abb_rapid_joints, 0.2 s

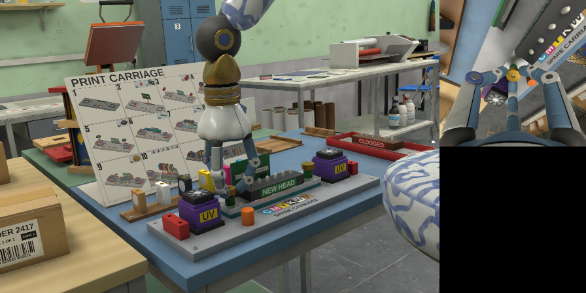R joints -12 37 38 109 -34 44 -114, 397 291 53, 3 -1 -100, -100 -6 -3, 22, tips 0 -19 147, 18 10 147, -15 9 147. Torso joints 517. Base. Camera -181 703 304, 80 -55 -24, -59 -81 -8
MoveAbsJ [-11.9,37.1,37.9,109.1,-34.2,44.4,-114.4], vmax, fine, tool0;
g_MoveTo 22.0;
Set_thumb [0.0,-19.1,147.0];
Set_index [18.0,9.9,147.0];
Set_middle [-14.9,9.0,147.1];
Set_torso [516.6];
Set_base [0.0,0.0,0.0];

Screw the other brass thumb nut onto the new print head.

MoveAbsJ [-16.6,35.3,31.8,109.0,-28.9,42.9,-92.5], vmax, fine, tool0;
g_MoveTo 4.4;
Set_thumb [0.0,-5.1,141.0];
Set_index [0.0,-0.1,138.0];
Set_middle [-0.9,0.0,138.1];
Set_base [-0.1,0.1,0.0];
